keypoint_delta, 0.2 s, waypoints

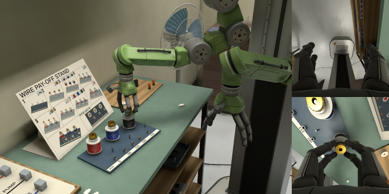R -95 651 1173, 1 100 0, -51 0 86, 20, tips 18 -17 147, 18 19 147, -18 17 147, -18 -17 147. L 256 577 871, 0 100 0, -74 0 67, 126, tips 18 74 147, 18 -74 147, -18 -74 147, -18 74 147. Base. Camera 748, -1 45 89, 100 3 0

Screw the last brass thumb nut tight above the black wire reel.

R500500500509499515491499486t500501500i500498500m500499500r500501500 L500500500500501500500500500 B500500500
